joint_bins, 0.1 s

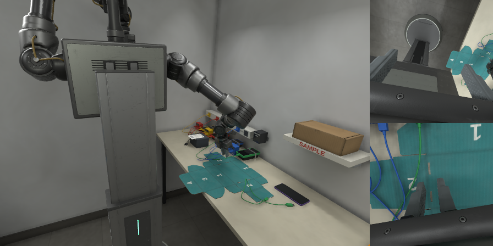R joints -55 33 37 107 -50 -49 126, 75 -620 76, 3 -31 -95, -99 -13 1, 21. L joints 162 -3 -103 112 -31 57 -130, 259 -58 639, 0 0 -100, 0 -100 0, 110. Torso joints 913. Base. Camera -791 100 653, 85 -41 -32, -43 -90 3

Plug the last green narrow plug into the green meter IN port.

128 128 128 128 128 128 128 48 128 128 128 128 128 128 128 255 128 128 128 128
